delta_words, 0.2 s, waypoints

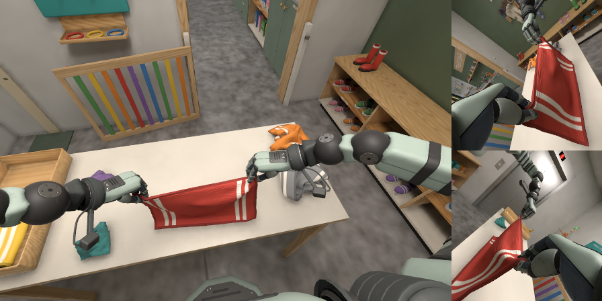R 72 476 274, -38 92 3, -92 -38 6, 0, tips 15 31 106, 18 45 106, 3 41 107, -11 39 102. L -212 477 220, 9 99 11, -66 15 -74, 0, tips 14 -34 106, 17 -46 106, 4 -40 107, -11 -38 102. Base. Head -10 52. Camera 694, 0 79 61, 100 0 0

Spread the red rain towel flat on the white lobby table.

R left 3 down 16 away 17 tipaway 0t502533482i497479490m502488493r500500500 L left 3 down 17 away 17 tipnear 1 ccw 3 tipleft 1t503467482i499520490m501512493r500499500 E501500
